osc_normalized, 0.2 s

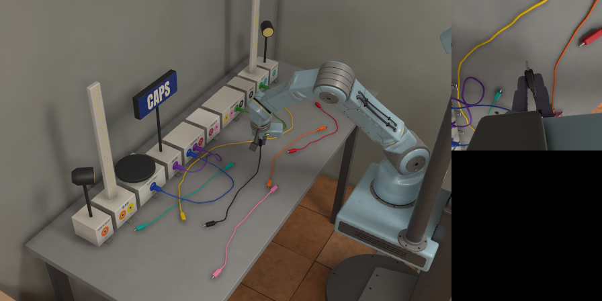R 541 100 75, 13 -21 -97, -87 -49 -1, 11. Base. Camera -167 1444 1286, 41 -65 -64, -84 -54 1

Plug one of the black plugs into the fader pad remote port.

[0.097, -0.207, -0.001, -0.002, 0.002, 0.230, 1.00, 0.000, 0.000, 0.000]
